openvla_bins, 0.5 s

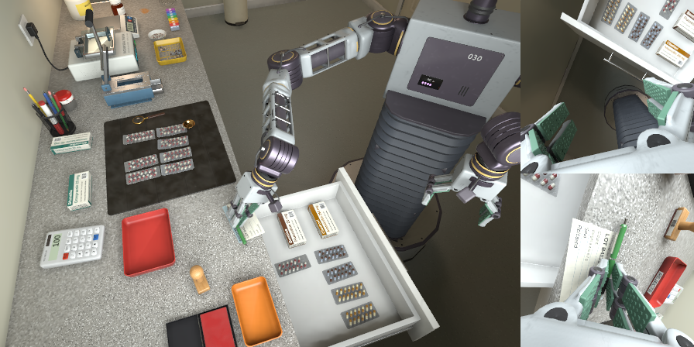R -65 118 888, -47 70 54, -78 -4 -63, 9. L 458 80 770, 1 62 78, -88 -36 30, 112. Camera 940, -1 -62 -78

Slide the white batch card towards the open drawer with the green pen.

154 122 133 128 128 128 0 128 128 128 128 128 128 255
